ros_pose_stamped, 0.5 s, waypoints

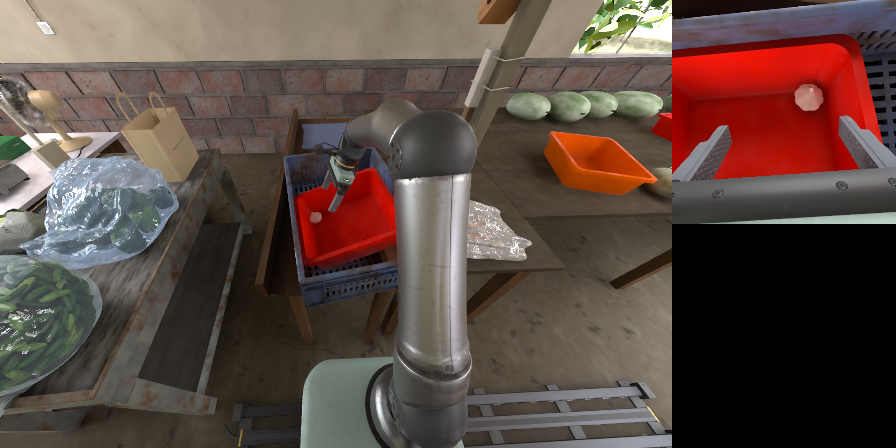R 576 147 169, -8 38 -92, 98 18 -1, 106. Base. Camera 12 147 651, 67 -3 -74, -4 -100 0
pose: {position: {x: 0.5762, y: 0.1471, z: 0.1693}, orientation: {x: -0.627, y: -0.754, z: -0.124, w: 0.154}}
gripper: {position: 0.1057}
base: {forward: 0.0000, left: 0.0000, turn_left: 0.000}

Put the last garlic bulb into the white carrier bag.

pose: {position: {x: 0.5776, y: 0.1679, z: 0.1014}, orientation: {x: -0.631, y: -0.756, z: -0.112, w: 0.132}}
